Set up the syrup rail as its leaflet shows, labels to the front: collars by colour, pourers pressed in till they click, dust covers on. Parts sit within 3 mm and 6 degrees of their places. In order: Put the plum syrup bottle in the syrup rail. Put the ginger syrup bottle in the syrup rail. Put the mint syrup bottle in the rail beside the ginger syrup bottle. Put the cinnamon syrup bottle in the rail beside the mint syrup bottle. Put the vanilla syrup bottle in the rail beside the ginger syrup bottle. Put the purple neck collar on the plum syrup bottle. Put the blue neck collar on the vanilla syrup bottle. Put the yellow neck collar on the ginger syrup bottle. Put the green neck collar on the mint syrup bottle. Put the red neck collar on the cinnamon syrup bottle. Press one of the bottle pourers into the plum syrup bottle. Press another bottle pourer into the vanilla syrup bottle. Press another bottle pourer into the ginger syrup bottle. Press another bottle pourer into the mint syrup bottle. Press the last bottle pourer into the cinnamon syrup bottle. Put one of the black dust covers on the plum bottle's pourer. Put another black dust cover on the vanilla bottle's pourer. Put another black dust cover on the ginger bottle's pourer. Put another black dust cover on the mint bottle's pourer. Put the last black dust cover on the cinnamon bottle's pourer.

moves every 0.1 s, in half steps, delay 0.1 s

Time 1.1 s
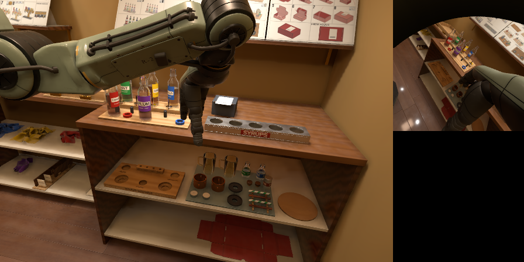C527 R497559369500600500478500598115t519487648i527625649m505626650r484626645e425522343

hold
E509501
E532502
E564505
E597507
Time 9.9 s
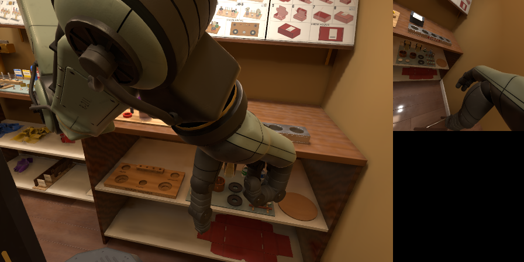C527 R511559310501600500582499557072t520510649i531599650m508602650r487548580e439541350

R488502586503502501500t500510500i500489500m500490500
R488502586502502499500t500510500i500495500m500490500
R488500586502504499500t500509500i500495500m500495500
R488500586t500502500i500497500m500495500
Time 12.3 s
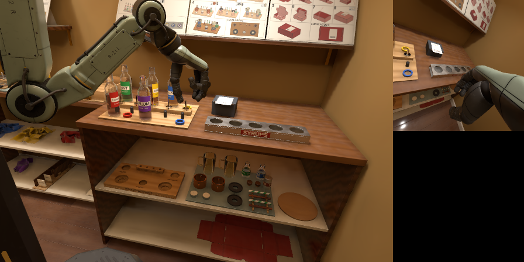C527 R492557425503600500586498551039t520527649i531585650m508585650r487548580e402550378

R458496571
R452494568
R448494565
R447494564
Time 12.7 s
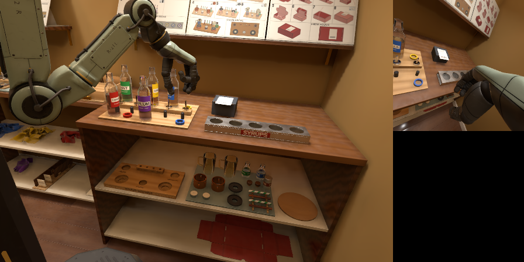C527 R482556440503600501586497550039t520527649i531585650m508585650r487548580e404550375

R446494562503500501500
R445494565
R443494566
R443494566
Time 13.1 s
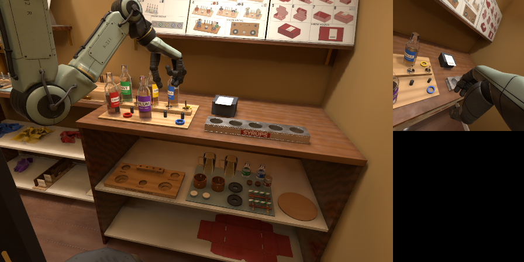C527 R469555455504600501587496550039t520527649i531585650m508585650r487548580e409550377

R443494566
R444494567501500502500
R444494567
R443492566500500500500
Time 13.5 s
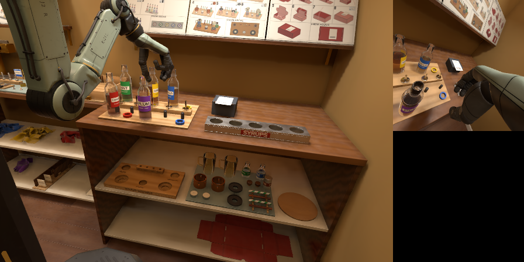C527 R458554468504600502587496550039t520527649i531585650m508585650r487548580e412550383

R445492565
R446494562
R456496551501500502500
R472496535
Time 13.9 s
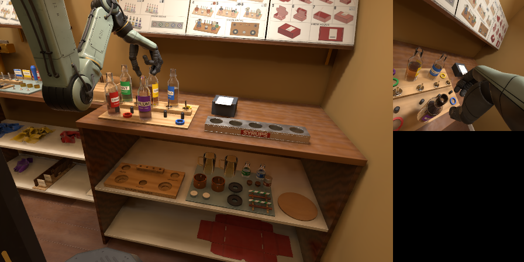C527 R446552482504600501587496549039t520527649i531585650m508585650r487548580e413550395

R485496518
R494498506
hold
hold
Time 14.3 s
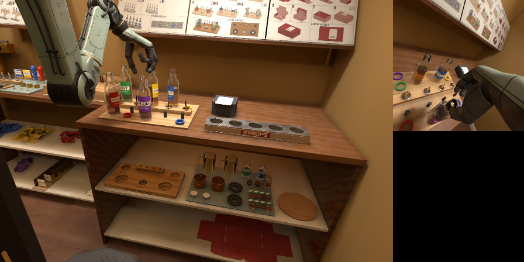C527 R441552487504600502587496549039t520527649i531585650m508585650r487548580e413549400

hold
hold
R501512497
R502524496
R502528496
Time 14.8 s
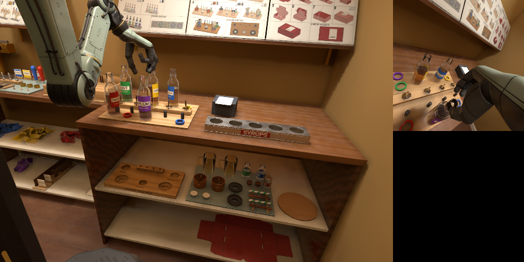C527 R442553487504600502587496549039t520527649i531585650m508585650r487548580e413549398

R502528496
R501528497
R500524500
R500514500
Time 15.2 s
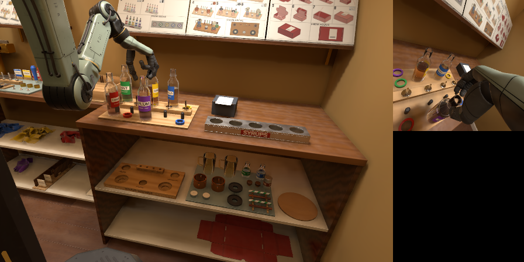C527 R442560486504600502587496549039t520527649i531585650m508585650r487548580e412550394

hold
hold
Rt500502500i500498500m500498500
Rt500505500i500495500m500495500
hold
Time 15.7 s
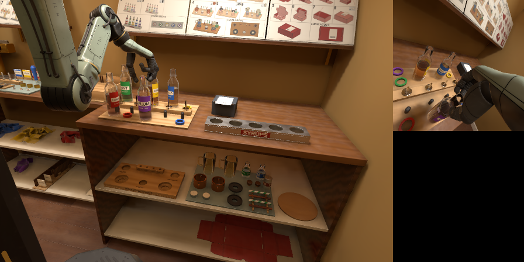C527 R442561487504600502587496549035t520529649i531583650m508583650r487548580e412550394

Rt500504500i500495500m500495500
Rt500504500i500495500m500495500
Ri500495500m500495500
Rt500504500i500495500m500495500
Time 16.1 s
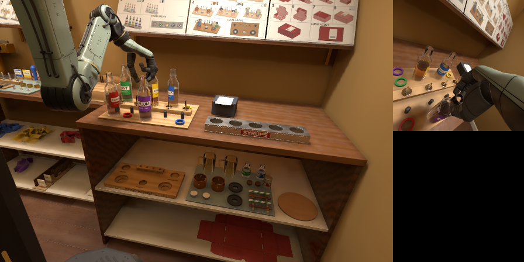C527 R442561487504600502587496549024t520534649i531576650m508577650r487548580e412550394

Rt500504500i500495500m500495500
Rt500499500i500499500m500499500
Rt500509498i499496499m500496498r500500498
Rt501519494i498492497m500492496r500500496
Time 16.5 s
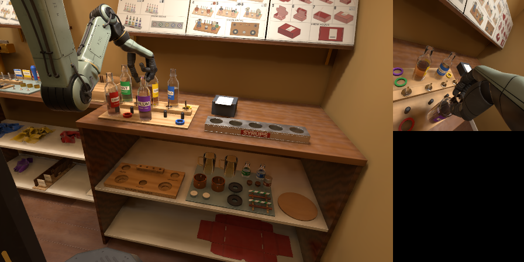C527 R442561487504600502587496549021t520535649i531574650m508575650r487548579e412550394

Rt502527491i498488496m499488495
Rm499488495r500500496
Rt502522493r500500497
Rt501517495i499491497m500490496r500500497
